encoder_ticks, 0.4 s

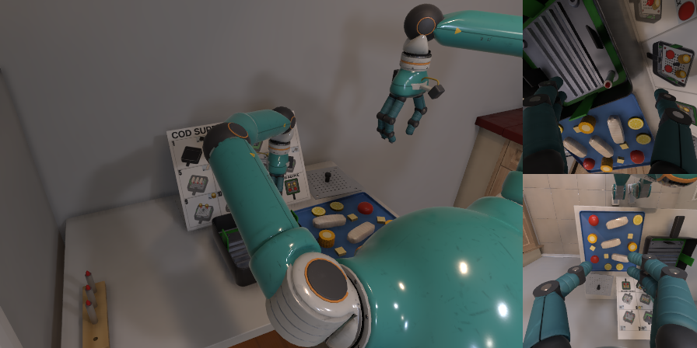R joints 9 146 48 103 -30 95 140, 321 -188 359, 0 0 -100, 0 100 0, 50, tips 0 -34 146, 12 33 147, -12 33 147. L joints 127 31 -102 68 -61 83 23, 537 14 102, -7 10 -99, 83 -55 -11, 126, tips 0 75 146, 12 -73 147, -12 -73 147. Torso joints 437. Base. Camera -214 461 712, 75 -40 -52, -47 -88 0
2148,3715,2594,3223,1703,3133,3637,50,0,-34,146,12,33,147,-12,33,147,3491,2395,886,2820,1351,2994,2313,126,0,75,146,12,-73,147,-12,-73,147,437,0,0,2048

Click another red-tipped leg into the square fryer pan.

2148,3716,2594,3223,1703,3133,3637,50,0,-34,146,12,33,147,-12,33,147,3509,2439,892,2858,1356,3010,2314,105,0,61,146,12,-59,146,-12,-60,147,437,0,0,2048
